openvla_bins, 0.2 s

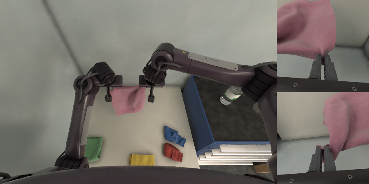R 56 -33 679, -3 17 99, -100 -2 -2, 5. L -128 -33 681, 0 17 99, -100 -1 0, 6. Base. Head 0 54. Camera 1641, 0 -58 -82

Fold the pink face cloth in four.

127 94 149 133 133 126 14 130 94 149 135 128 128 17 128 128 128 128 128
